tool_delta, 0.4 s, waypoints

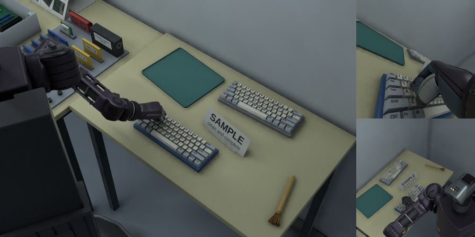R -98 1216 1032, 28 94 19, 91 -32 28, 0, tips 18 37 67, 14 40 105, 5 37 63, -9 33 55, -19 33 50. Base. Camera 1260, -2 76 65, 100 2 0

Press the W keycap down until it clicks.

R500499499t500501500i500501501m500500501r500500500l500500500 B500500500
